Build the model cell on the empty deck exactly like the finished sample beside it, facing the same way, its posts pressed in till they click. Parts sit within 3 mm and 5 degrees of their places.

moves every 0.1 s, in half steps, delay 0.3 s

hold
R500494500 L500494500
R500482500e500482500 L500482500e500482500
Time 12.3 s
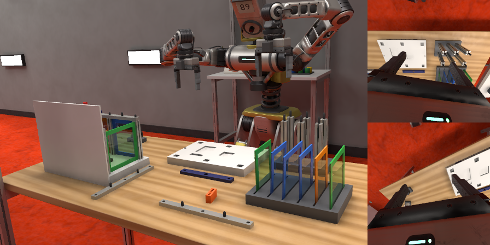C514 R500563645500600500569500427110e479531710 L576547576500600500569500427110e642494604

R500468500e500468500 L500468500e500466500
R500468500e500464500 L500466500e501464498
R500478500e499476502 L500478500e501476498
hold
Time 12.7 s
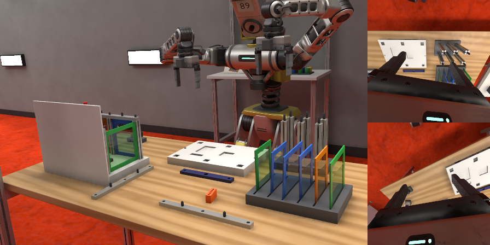C514 R500559645500600500569500427110e479527710 L576543576500600500569500427110e642490604

hold
hold
hold
hold
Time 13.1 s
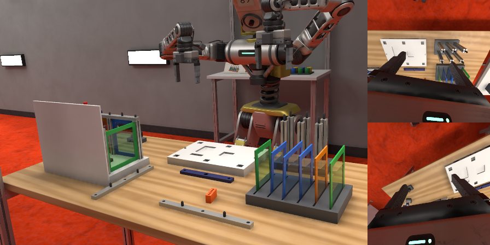C514 R500556645500600500569500427110e479524710 L576540576500600500569500427110e642487604

R500500500
hold
L501498496495500503500
L503496491492500504500
L503494486490500505500
L502494482487500508500
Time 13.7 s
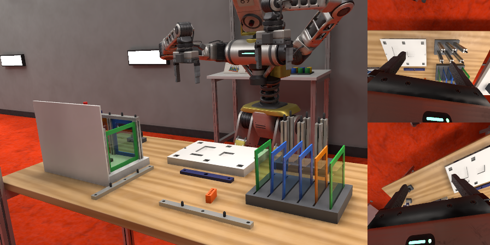C514 R500556645500600500569500427110e479524710 L576540576500600499569499427110e643487604

L503492480482502511500
L503488478479502512500e528502511
L504484476479502514500e529500514
L501480473476504515500e532506513
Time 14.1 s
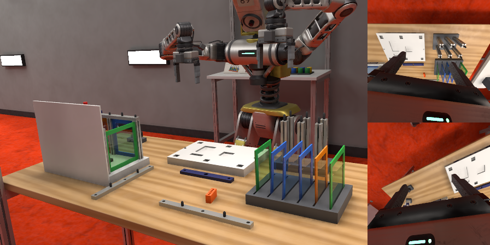C514 R500556645500600500569500427110e479524710 L577539572494599488568496427110e647488605

L499476472472506516500e536510512
L497470472468508519500e538514513
L494464475467508523500e542518514
L490460480465510524500e542522512
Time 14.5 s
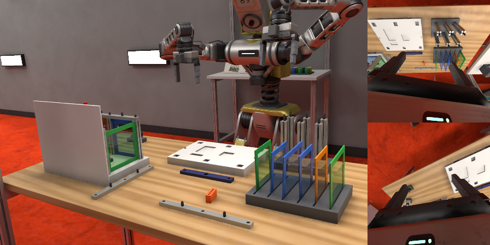C514 R500556645500600500569500427110e479524710 L577534566482594470567489426110e654489608

L486454485462514525500e542524512
L479446493460518527500e542530512
L474440502456522530500e539536509
L468434506454528531500e538542506
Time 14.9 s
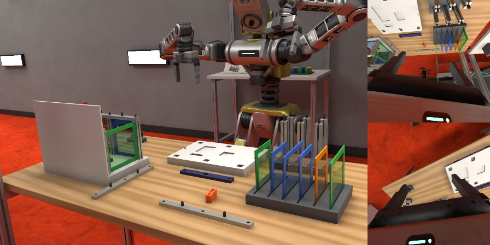C514 R500556645500600500569500427110e479524710 L575525561463577449563481425110e663494611

L464434507450538530500e534550501
L461444504448544525500e526558492
L460456499446544518500e516560484
L463466496442542515500e508560482
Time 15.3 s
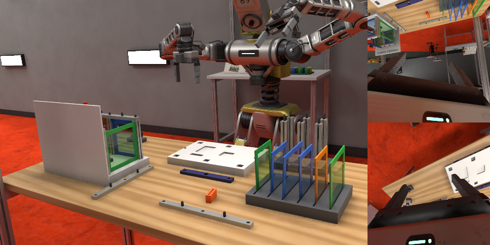C514 R500556645500600500569500427110e479524710 L568511562436545438552466421110e672503613

L467470498438538515500e503560480
L468474506434536516500e497560478
L469478517431532517500e491562476
L470480528428530520500e487558477
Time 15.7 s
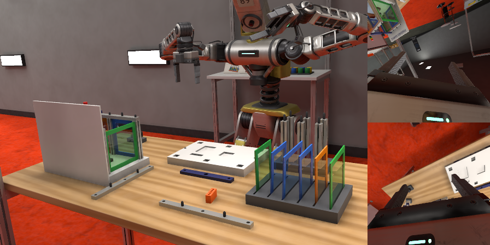C514 R500556645500600500569500427110e479524710 L560503562414511451532437429110e674516609

L472482541425526524500e481554475
L478482554421522529500e477554475
Re502500501 L483480570413518532500e472550476
L492476588401514537500e468542475
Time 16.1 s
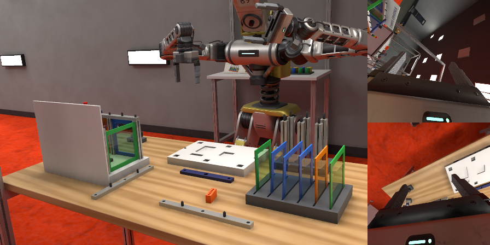C514 R500556645500600500569500427110e479524710 L553499568406477476531411465110e671529604

L504470609389510541500e468526477
L512482618386508538500e472516482
L516498617387506536500e476506484
L518518611389508535500e477504486
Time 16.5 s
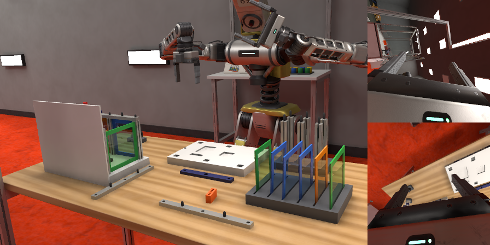C514 R500556645500600500569500427110e479524710 L551493587416449516554420528110e665538599

L519538601394510532500e477500486
L517558588397512531500e481494487
L518574573400516528500e479492487
L518584554403520525500e475494487
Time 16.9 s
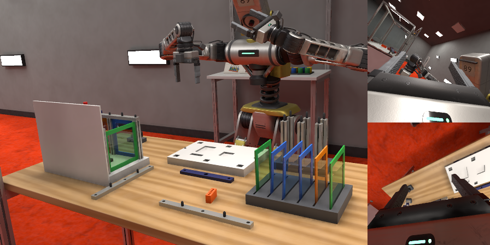C514 R500556645500600500569500427110e479524710 L554497612431462561570482569110e660538595

L518590535406522522500e473492487
L518596516410524518500e478484489
L518594497415526514500e478482489
L520586479419528509500e478482489
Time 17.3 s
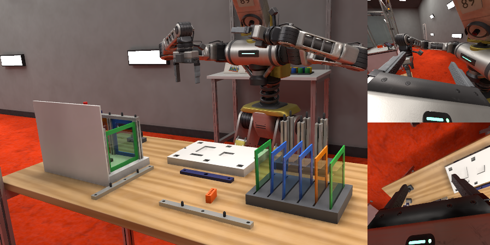C514 R500556645500600500569500427110e479524710 L558515624445506583577543547110e655537593

L522578465423528504500e478482491
L521570454429526499500e483480494
L522560446434524495500e485480495
L524548441439524492500e489482496
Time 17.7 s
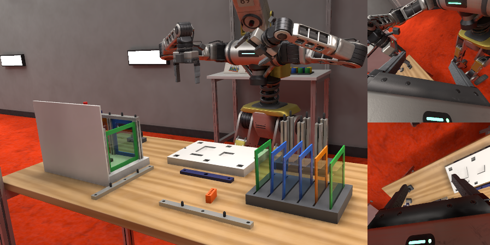C514 R500556645500600500569500427110e479524710 L563534621460554574577564495110e650533591

L525534437444522492500e486478497
L525524437449520489500e486478497
L525516439456516487500e486480497
L523508442460514487500e488480498
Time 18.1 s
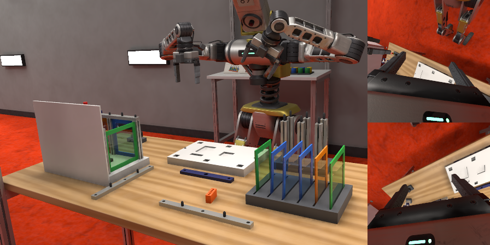C514 R500556645500600500569500427110e479524710 L568545608475585547575548454110e647528590

L523502449465512486500e490482499
L521498454468510487500
L520494460474508489500
L518494466478506489500
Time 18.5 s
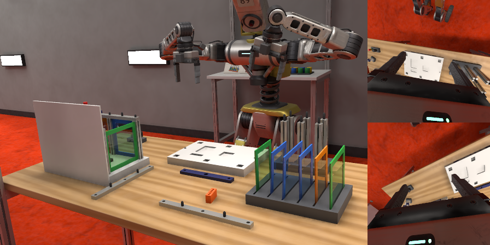C514 R500556645500600500569500427110e479524710 L574547595489597521572522434110e645524589

L515494473482504490500
L511494480487504494500
L507494485491502495500
L504496493e501488503
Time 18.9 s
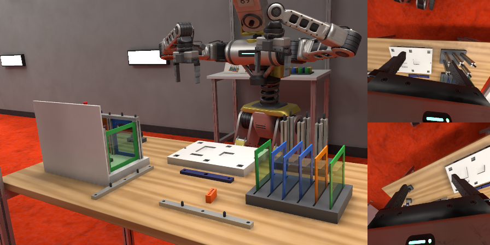C514 R500556645500600500569500427110e479524710 L578546587498600504569505428110e644523589

L503500499498500499500e503490503
Le502500501
L500500500
hold
